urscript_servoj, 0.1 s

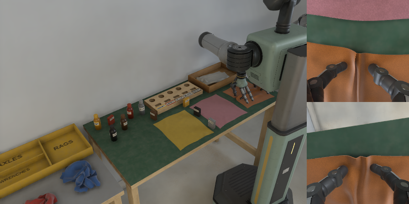R joints 88 55 -123 124 -61 -19 -31, 360 -266 19, -1 1 -100, -100 -8 1, 38, tips 0 -27 146, 23 102 129, 0 29 147, -23 102 130. L joints 86 -6 -117 101 -64 -8 21, 346 -72 19, -1 0 -100, 100 9 -1, 36, tips 0 27 145, 23 -100 132, 0 -26 147, -23 -103 129. Torso joints 777. Base. Camera -824 1104 1083, 75 -34 -57, -45 -89 -6
servoj([1.5290, 0.9625, -2.1394, 2.1613, -1.0596, -0.3368, -0.5370]) # right
rq_move(178) # right
set_thumb([0.000, -0.027, 0.146]) # right
set_index([0.023, 0.102, 0.129]) # right
set_middle([0.000, 0.029, 0.147]) # right
set_ring([-0.023, 0.102, 0.130]) # right
servoj([1.5089, -0.1017, -2.0478, 1.7611, -1.1172, -0.1407, 0.3646]) # left
rq_move(183) # left
set_thumb([0.000, 0.027, 0.145]) # left
set_index([0.023, -0.100, 0.132]) # left
set_middle([0.000, -0.026, 0.147]) # left
set_ring([-0.023, -0.103, 0.129]) # left
set_torso([0.777])
set_base([0.000, 0.000, 0.0000])

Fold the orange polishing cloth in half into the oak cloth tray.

servoj([1.5258, 0.9613, -2.1413, 2.1588, -1.0579, -0.3355, -0.5380]) # right
rq_move(255) # right
set_thumb([0.000, -0.005, 0.138]) # right
set_index([0.023, 0.097, 0.133]) # right
set_middle([0.000, -0.005, 0.134]) # right
set_ring([-0.023, 0.099, 0.133]) # right
servoj([1.5069, -0.1025, -2.0497, 1.7574, -1.1162, -0.1412, 0.3629]) # left
rq_move(246) # left
set_thumb([0.000, 0.010, 0.139]) # left
set_index([0.023, -0.100, 0.131]) # left
set_middle([0.000, 0.000, 0.137]) # left
set_ring([-0.023, -0.099, 0.132]) # left
set_base([0.000, 0.000, -0.0002])
